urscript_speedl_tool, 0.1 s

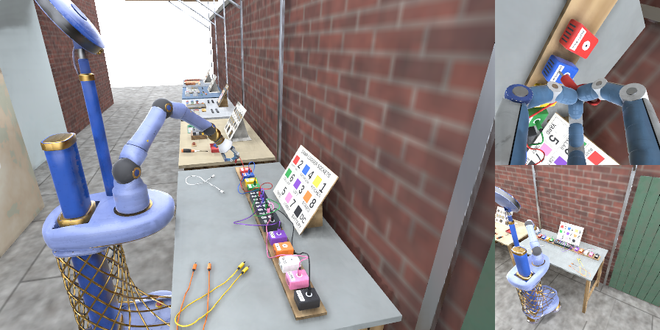R -77 632 1642, 57 79 23, 76 -61 22, 1, tips 0 -9 131, 9 2 134, -7 2 134. Base. Camera 1618, -1 38 92, 100 2 0

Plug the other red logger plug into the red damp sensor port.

speedl(in_tool([0.102, 0.064, 0.173, -0.19, -0.11, -0.33]), a=5)
rq_move(249)
set_thumb([0.000, 0.000, 0.000])
set_index([0.000, 0.000, 0.000])
set_middle([0.000, 0.000, 0.000])
set_base([0.000, 0.000, 0.00])
